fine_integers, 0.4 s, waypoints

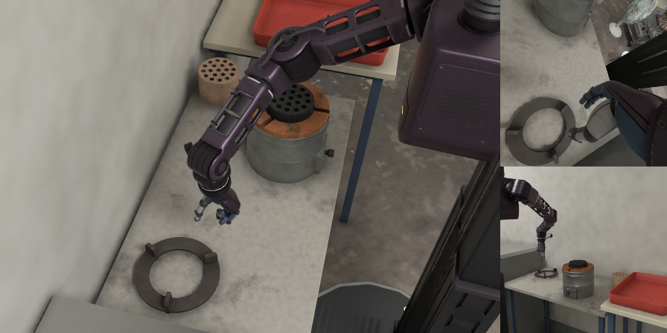R 453 97 194, 37 29 -88, -70 -53 -48, 45, tips 12 11 104, 20 69 105, 5 68 106, -8 34 56, -18 33 50. Base. Camera 180 801 1243, 17 -63 -76, -96 -28 2
45348,9701,19394,-23983,11933,-2922,4530,1244,1061,10422,1963,6863,10549,531,6837,10557,-820,3360,5551,-1782,3279,5004,0,0,0

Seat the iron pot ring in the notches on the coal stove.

45321,9759,9921,-23985,11937,-2919,4556,1256,1034,10424,1978,6833,10547,528,6843,10571,-825,3368,5514,-1752,3279,4997,13,1,1
